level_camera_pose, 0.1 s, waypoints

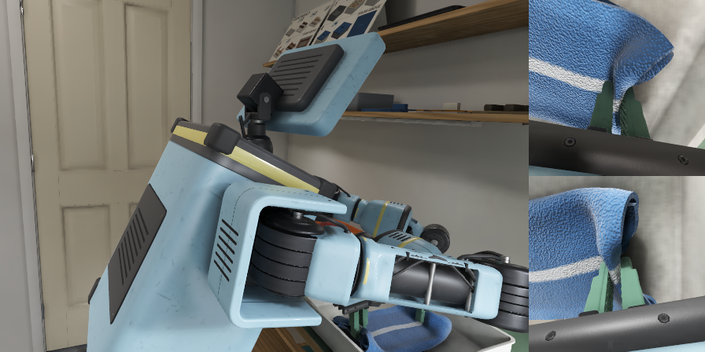R 246 505 795, 11 99 4, -91 12 -39, 10. L 435 507 873, -6 100 -6, 91 8 40, 10. Base. Camera 1341, 1 17 99, 100 -4 0
R562626449511599504409512461010 L609627468494600494591508540010 B500500500

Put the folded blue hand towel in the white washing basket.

R562626449511599504409512461006 L609627468494600494591508540005
